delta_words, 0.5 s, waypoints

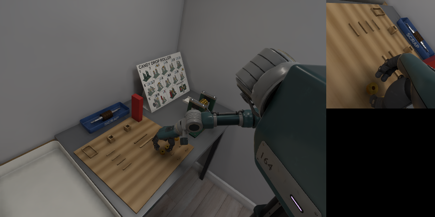R 69 654 555, 0 100 0, -96 0 26, 36, tips 15 21 124, 24 72 125, 6 73 125, -10 40 66, -21 39 60. Base. Camera 703, 6 60 80, 99 -11 0

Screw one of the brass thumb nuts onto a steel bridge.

R down 10 near 1 tipaway 0 close 9t500505500i500495500m500495500r500500500l500500500 B500500500
